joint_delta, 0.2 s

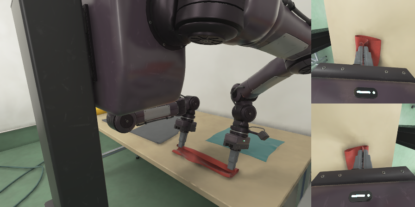R joints 77 16 -114 72 -71 13 58, 416 -96 40, -34 0 -94, -94 2 34, 2. L joints 7 -5 -4 86 -8 -113 -76, 416 160 39, -34 0 -94, 94 2 -34, 2. Torso joints 830. Base. Camera -191 -405 455, 61 75 -24, 77 -64 -5

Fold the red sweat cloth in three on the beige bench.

R493480492458496522476502 L519498506465498501493501 B500500500
